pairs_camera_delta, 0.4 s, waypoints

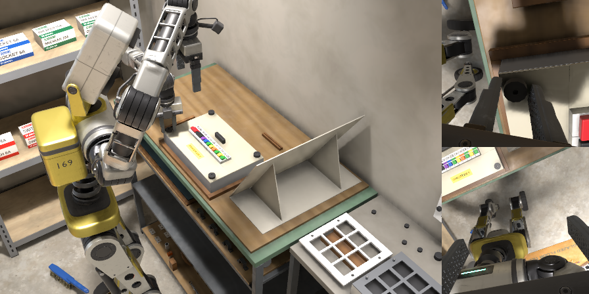R -86 -190 1364, 3 75 66, 40 60 -70, 110. L -192 -70 1898, 2 75 66, 98 -16 14, 31. Base. Camera 1281, -3 -75 -66

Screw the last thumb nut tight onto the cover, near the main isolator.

L: position x=+0 y=+1 z=+1 rotation rx=+0.5 ry=+26.1 rz=+22.8 grip=-17
